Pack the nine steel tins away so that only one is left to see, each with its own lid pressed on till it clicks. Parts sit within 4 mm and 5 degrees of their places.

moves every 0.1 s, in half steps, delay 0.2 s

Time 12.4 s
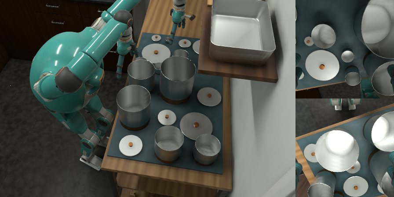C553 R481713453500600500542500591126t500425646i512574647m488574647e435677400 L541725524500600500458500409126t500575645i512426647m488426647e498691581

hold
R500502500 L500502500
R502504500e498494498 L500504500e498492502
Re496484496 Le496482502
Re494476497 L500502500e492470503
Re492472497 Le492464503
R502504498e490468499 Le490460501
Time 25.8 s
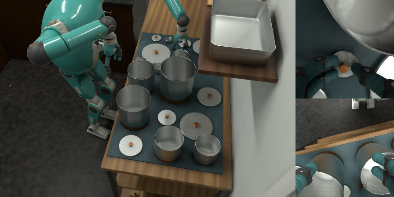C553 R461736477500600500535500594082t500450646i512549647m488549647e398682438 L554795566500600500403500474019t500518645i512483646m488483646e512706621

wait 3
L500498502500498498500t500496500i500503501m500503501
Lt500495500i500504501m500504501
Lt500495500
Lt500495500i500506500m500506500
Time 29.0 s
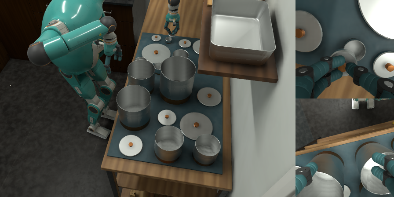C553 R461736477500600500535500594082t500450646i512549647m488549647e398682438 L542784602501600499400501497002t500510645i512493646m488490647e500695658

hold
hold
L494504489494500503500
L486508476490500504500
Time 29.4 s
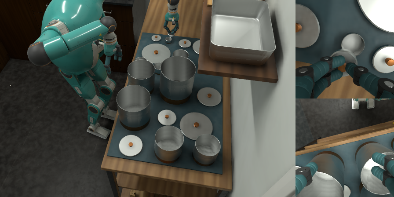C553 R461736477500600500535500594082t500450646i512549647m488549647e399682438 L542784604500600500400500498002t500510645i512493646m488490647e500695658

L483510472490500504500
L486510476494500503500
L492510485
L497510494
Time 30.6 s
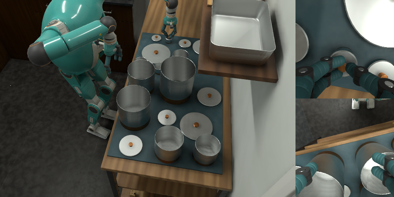C553 R461736477500600500535500594082t500450646i512549647m488549647e399682438 L538788597498600494400498498002t500510645i512493646m488490647e501697657

L498504498511500494500
L500504500507500495500
hold
hold
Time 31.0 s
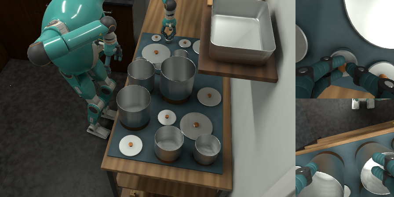C553 R461736477500600500535500594082t500450646i512549647m488549647e399682438 L538789596502600502400502498002t500510645i512493646m488490647e503696653

hold
L500502500
L500506500
L500508500
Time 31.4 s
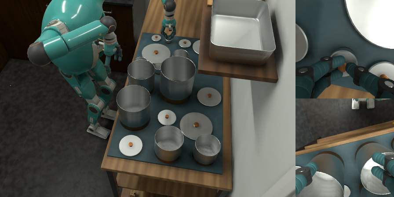C553 R461736477500600500535500594082t500450646i512549647m488549647e399682438 L538789596503600502400503498002t500510645i512493646m488490647e503696653

L500510500
L500512500e503500493
L500516500
L500518500i500503499
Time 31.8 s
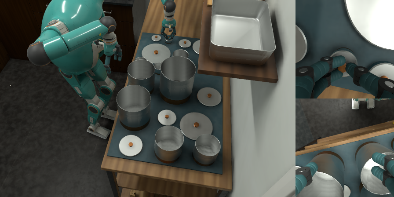C553 R461736477500600500535500594082t500450646i512549647m488549647e399682438 L538790596503600502400503497001t500510645i512493646m488490646e503696652

L500520502
L502502500i500505498m500508497
hold
L502502500
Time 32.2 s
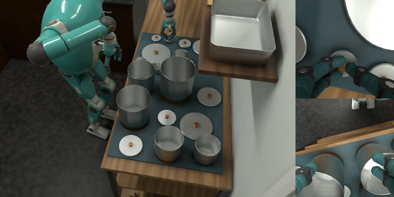C553 R461736477500600500535500594082t500450646i512549647m488549647e399682438 L538790596503600502400503498001t500510644i512493646m488490646e503696652

hold
hold
hold
L500490500
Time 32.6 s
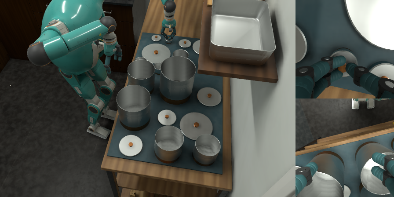C553 R461736477500600500535500594082t500450646i512549647m488549647e399682438 L538790596503600502400503498001t500510645i512493646m488490646e503696652

L497476496
L495466481500504500500
L489464459500506500500
L484468438500510500500
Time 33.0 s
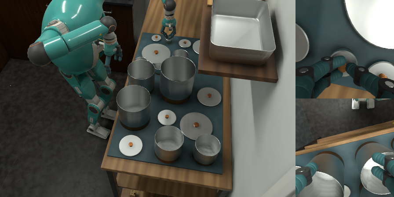C553 R461736477500600500535500594082t500450646i512549647m488549647e399682438 L537786595503600502400503499001t500510645i512493646m488490646e503694652

L481470420500512500500e515484445
L478474414500512502500e516484435
L478476410500512500500e516488433
L476478411500514500500e513492431
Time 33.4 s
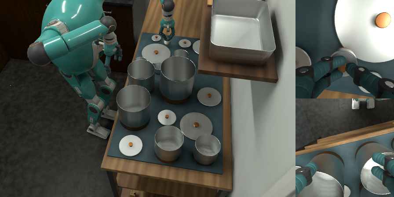C553 R461736477500600500535500594082t500450646i512549647m488549647e399682438 L534780582503600502400503505001t500510645i512493646m488490646e505692646

R500502500 L478480412500514500500e511494429
L479478408498514500500e507494428
L476488411500514500500e506502426
L476490411500514500500e504504424
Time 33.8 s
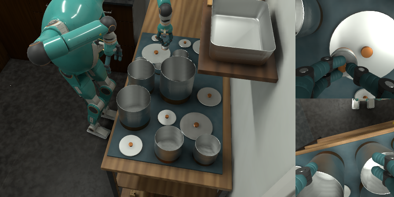C553 R461736477500600500535500594082t500450646i512549647m488549647e398682438 L528775560503600502401502517001t500510645i512493646m488490646e508690627

L479494416498512500500e500504427
L482498426498510500500
L484500440500508500500
L489504459500506500500
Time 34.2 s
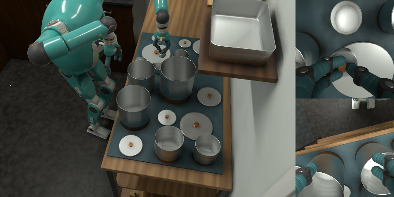C553 R461736477500600500535500594082t500450646i512549647m488549647e398682438 L523773542503600501403502526001t500510645i512493646m488490646e508690611

L494504475
L498502488498502500500
L499502496
hold
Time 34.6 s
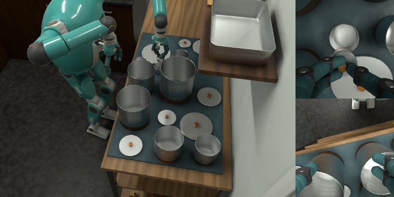C553 R461736477500600500535500594082t500450646i512549647m488549647e398682438 L522774536503600501404502529001t500510645i512493646m488490646e508692606

Lt500491497i500503499
L500500498
L496498488
L492496477
L491500469
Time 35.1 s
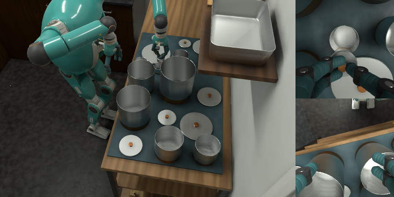C553 R461736477500600500535500594082t500450646i512549647m488549647e398682438 L522774536503600501404502529001t500509645i512493646m488490647e508692606

L491510469
L493526479498500500500
L496536486
L499536496
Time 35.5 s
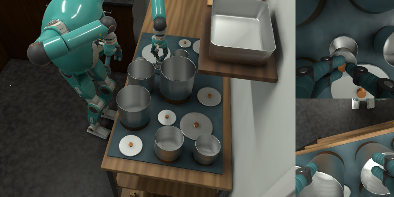C553 R461736477500600500535500594082t500450646i512549647m488549647e398682438 L519775529502600501404502529001t500509645i512493646m488489647e507695599

L500526500e501508494
L500514500
hold
hold
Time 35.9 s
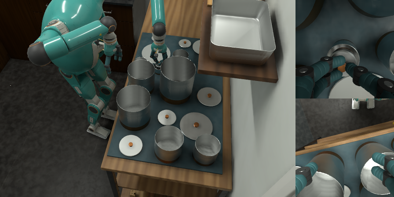C553 R461736477500600500535500594082t500450646i512549647m488549647e399682438 L519782528502600500404502529001t500509645i512493646m488489647e507697598

hold
L500510500
L498518500500500502500
L498524500
L500522500
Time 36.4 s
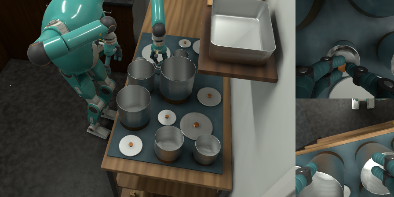C553 R461736477500600500535500594082t500450646i512549647m488549647e398682438 L519784528502600500404502529001t500509645i512493646m488489647e508699598

L500518500
L500514500
L500510500
L500508500t500494497m500506498
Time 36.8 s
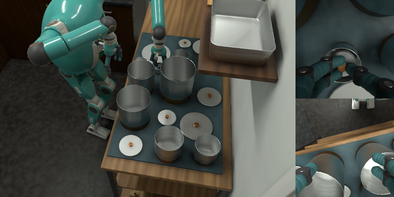C553 R461736477500600500535500594082t500450646i512549647m488549647e399682438 L519788528502600500404501529001t500509645i512493646m488489647e508701597

Lt500498499i500501499m500502499
Lt500501500i500499500m500499500
L500500500t500502500i500498500m500498500
Lt500503500i500497500m500497500
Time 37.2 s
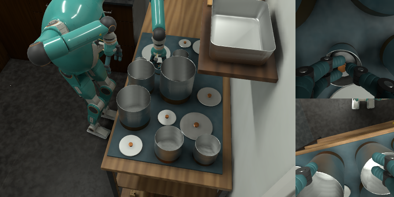C553 R461736477500600500535500594082t500450646i512549647m488549647e398682438 L519789528502600500404501529002t500510645i512492646m488489647e508702597

hold
Lt500503500i500497500
Lm500498500
L500498500t500503501m500498500
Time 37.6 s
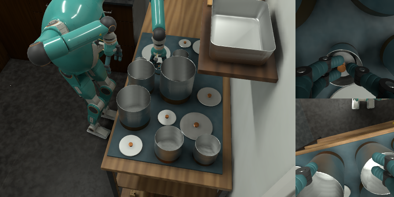C553 R461736477500600500535500594082t500450646i512549647m488549647e399682438 L519789528502600500404501529005t500511645i512490646m488487647e508702597

L500490500t500504501m500497500
L500478500
L500464500t500502500i500499500
L500458500t500499500
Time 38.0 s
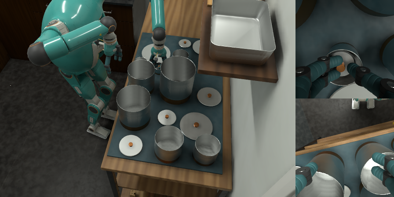C553 R461736477500600500535500594082t500450646i512549647m488549647e399682438 L519788528502600500404501529010t500514645i512489646m488485647e508701597

L500464500e495476505
L500474500m500501500e494480501
hold
Lm500502500
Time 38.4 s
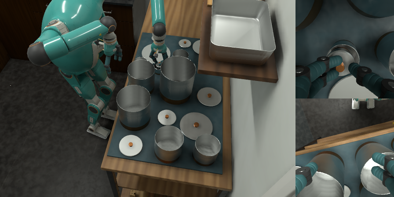C553 R461736477500600500535500594082t500450646i512549647m488549647e398682438 L519780528502600500404502529011t500514645i512488646m488484647e507696598

Li500500501
Lm500502500
L500498500
hold
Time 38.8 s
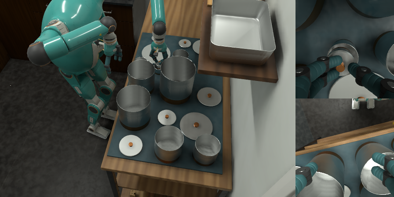C553 R461736477500600500535500594082t500450646i512549647m488549647e398682438 L519779528501600500404501529010t500513645i512488646m488485647e507696598

Li500499500m500502500
Lm500501500
Lt500501500
L500492500t500510500i500491500m500492500
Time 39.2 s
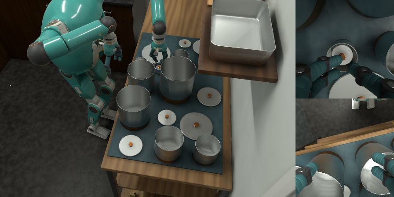C553 R461736477500600500535500594082t500450646i512549647m488549647e398682438 L519779528502600500404501529009t500513645i512488647m488487647e507696598

L500476502t500511500i500490500m500490500
L501472518500502500500
L499482545500504500500t500504500
L500492573500506500500
L499496595500506502500e506480590
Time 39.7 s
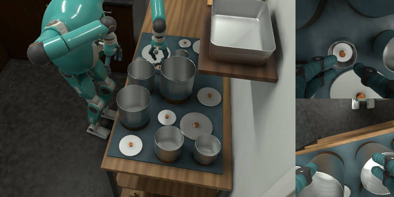C553 R461736477500600500535500594082t500450646i512549647m488549647e398682438 L519775530502600500404502529027t500523645i512479647m488479647e507694600

L499500606500508502500e502480599
L499502609500508502500e496486602
L497504610500508502500e490492603
L499504609500508502500
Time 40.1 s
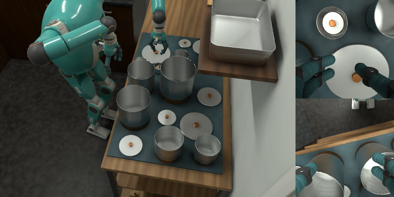C553 R461736477500600500535500594082t500450646i512549647m488549647e399682438 L519774551501600500406501535030t500524645i512478647m488477647e508689624

L497512610502508502500
L499516608502508502500
L499524608502508502500
L499528606500508502500e465508585
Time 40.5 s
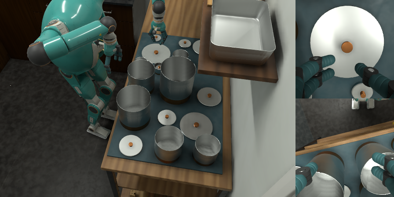C553 R461736477500600500535500594082t500450646i512549647m488549647e398682438 L519775572501600500408501539030t500524645i512478647m488477647e505689641

L497528596500506500500
L497528583500506500500
L498524563502506502500
L501518542
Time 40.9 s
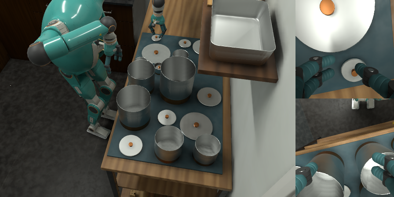C553 R461736477500600500535500594082t500450646i512549647m488549647e398682438 L519782596500600500411500545030t500524645i512478647m488477647e496692663

L502510522
L501504508
hold
hold
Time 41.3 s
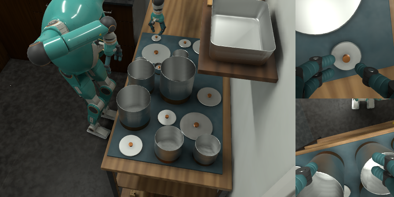C553 R461736477500600500535500594082t500450646i512549647m488549647e398682438 L519785604499600500412499547030t500524645i512478647m488477647e494693667

L500502500i500502500m500501500
L498510500t500499500
L496520501t500495499i500505499m500504499
L496528503t500499500i500501500m500501500
L496530503t500496499i500504499m500504499
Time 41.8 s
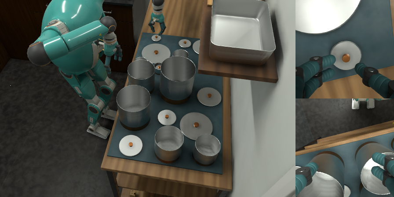C553 R461736477500600500535500594082t500450646i512549647m488549647e398682438 L518787604499600500412499547029t500524645i512479647m488478647e494694667

L498526502t500498500i500501500m500503500
L498522500i500503499
L500516500t500499501i500500501
L500512500t500498500i500502500m500502500
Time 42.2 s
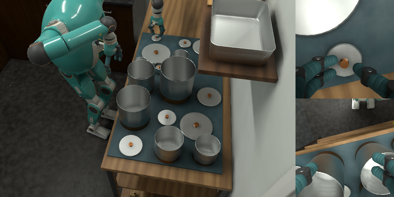C553 R461736477500600500535500594082t500450646i512549647m488549647e399682438 L518792605499600501412499547022t500520645i512482646m488480646e495696666

L500506500t500500501i500499500m500500501
L500502500m500499500
Lt500501500i500499500m500499500
Lt500495500i500504500m500506500
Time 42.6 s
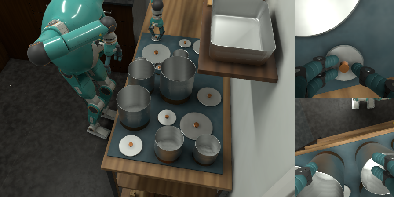C553 R461736477500600500535500594082t500450646i512549647m488549647e398682438 L518795605499600500412499547019t500519645i512483647m488482646e496697665

Lt500494500m500505500
Lm500505500
Lt500495500i500505500m500506500
Lt500494500i500504500m500505500
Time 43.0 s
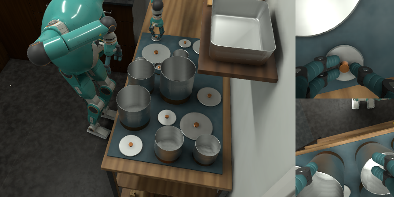C553 R461736477500600500535500594082t500450646i512549647m488549647e398682438 L518795605499600500412499547012t500515646i512486646m488486647e496697665

Lt500499500i500504500m500505500
Li500505500m500500499
Li500505500
Li500505500
Lt500494498i500501499m500506499
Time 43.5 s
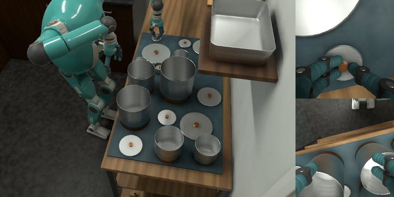C553 R461736477500600500535500594082t500450646i512549647m488549647e398682438 L518794605499600500412499547008t500514646i512490647m488488647e496697665

Lt500490496i500503498m500508498
Lt500490496m500509498
Li500505497
Li500505498m500508497
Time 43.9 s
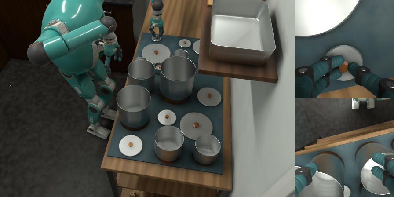C553 R461736477500600500535500594082t500450646i512549647m488549647e398682438 L518795605499600500412499547005t500512646i512491647m488489647e496697665

hold
hold
L500486500t500491496m500508497
L501472494t500490496
L502464473500504500500m500509497e504480485
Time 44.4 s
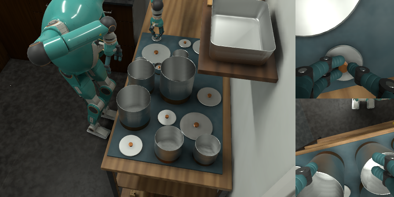C553 R461736477500600500535500594082t500450646i512549647m488549647e399682438 L518794605499600501412499547005t500512646i512492646m488489647e496697666

L502466449500506500500i500505498
L506468424500508500500
L506472410500510500500m500510496
L507474404500510500500t500490496
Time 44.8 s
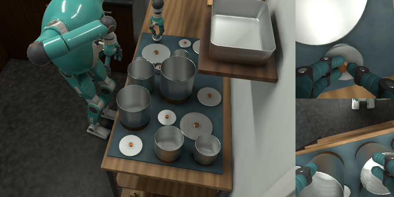C553 R461736477500600500535500594082t500450646i512549647m488549647e398682438 L518787597500600500413499549004t500511645i512492646m488489647e497694662

L507474402500510500500e531488416
L505476402500510500500m500511496e527488413
L504478400498510500500i500506497e523494413
L506484400498510500500
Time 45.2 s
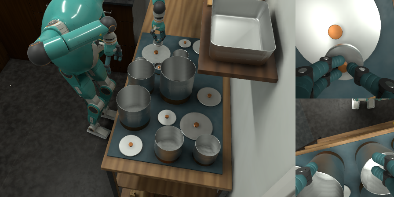C553 R461736477500600500535500594082t500450646i512549647m488549647e399682438 L519781577499600501417499556004t500511645i512492646m488489647e505692646

L507486402500512498500t500489495m500511495
L507490402500512498500
L505496402498510500500
L505502414498508500500e501516419
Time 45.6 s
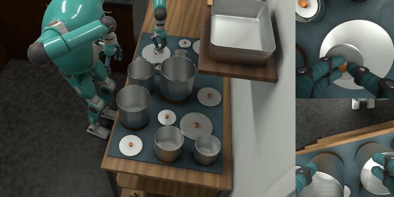C553 R461736477500600500535500594082t500450646i512549647m488549647e399682438 L520778553500600501423499563004t500511645i512492646m488489647e509693622

L505506428500508500500e495510434
L504504451500506498500
L501506469
L501502484
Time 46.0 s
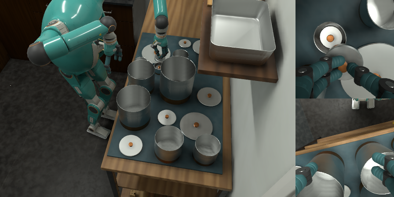C553 R461736477500600500535500594082t500450646i512549647m488549647e398682438 L521778537499600501426499568004t500511645i512492646m488489647e509696607

hold
hold
hold
hold
L496504490491500497500
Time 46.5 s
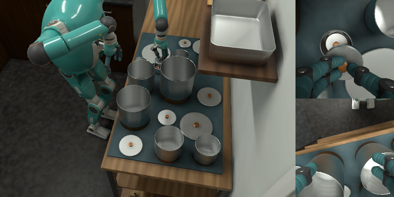C553 R461736477500600500535500594082t500450646i512549647m488549647e398682438 L521779535500600500426500568004t500511645i512492646m488489647e509697605

L495508479485500496500
L492510475487500496500
L494510477491500497500
L495510485
